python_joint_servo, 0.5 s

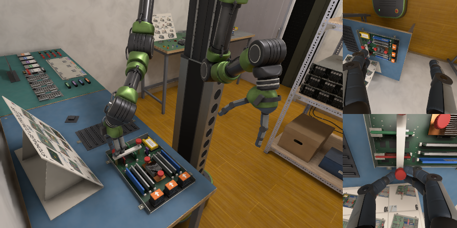R joints -40 31 47 -30 -102 -50, 510 70 92, 3 2 -100, -1 100 2, 15, tips 0 -17 145, 12 16 146, -12 15 146. L joints 57 -14 141 -5 -100 -146, 257 434 304, 19 -26 -95, 4 97 -25, 126, tips 0 75 146, 12 -74 147, -12 -74 146. Torso joints 827. Base. Camera 814 629 702, -61 -55 -57, -70 71 7
right.servo_j([-0.701, 0.540, 0.814, -0.531, -1.775, -0.868])
right.gripper.move(0.015)
right.move_thumb(0.000, -0.017, 0.145)
right.move_index(0.012, 0.016, 0.146)
right.move_middle(-0.012, 0.015, 0.146)
left.servo_j([0.993, -0.246, 2.469, -0.090, -1.754, -2.554])
left.gripper.move(0.126)
left.move_thumb(0.000, 0.075, 0.146)
left.move_index(0.012, -0.074, 0.147)
left.move_middle(-0.012, -0.074, 0.146)
torso.move(0.827)
base.move(0.000, 0.000, 0.000)

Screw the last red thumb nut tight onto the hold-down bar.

right.servo_j([-0.564, 0.689, 0.552, 0.178, -1.894, 0.261])
right.gripper.move(0.000)
right.move_thumb(0.000, -0.002, 0.139)
right.move_index(0.012, 0.005, 0.142)
right.move_middle(-0.012, 0.004, 0.142)
left.servo_j([0.995, -0.244, 2.469, -0.089, -1.756, -2.555])
left.move_index(0.012, -0.074, 0.146)
